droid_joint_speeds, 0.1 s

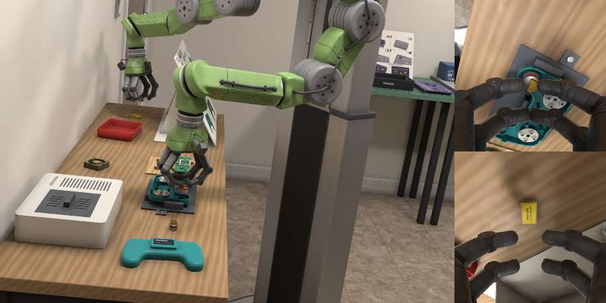R joints 81 5 56 17 143 109 -136, 135 -613 863, -7 20 -98, -94 -34 0, 24, tips 18 -20 131, 18 20 130, -18 20 130, -18 -20 131. L joints -15 -12 28 79 145 118 -36, 419 90 855, -2 -7 -100, 98 -19 0, 11, tips 18 14 131, 18 -13 131, -18 -6 130, -18 6 130. Torso joints 842. Base. Camera 1200 1224 1380, -59 -75 -30, -80 59 11

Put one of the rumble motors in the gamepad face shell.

[0.00, 0.00, 0.00, 0.00, 0.00, 0.00, 0.00, 0.81, 0.000, 0.000, 0.000, 0.000, 0.000, 0.000, 0.000, 0.000, 0.000, 0.000, 0.000, 0.000, -0.05, 0.07, -0.08, -0.12, 0.12, -0.16, -0.35, 1.00, 0.000, 0.000, 0.000, 0.000, 0.000, 0.000, 0.000, 0.000, 0.000, 0.000, 0.000, 0.000, 0.000, 0.000, 0.000, 0.00]
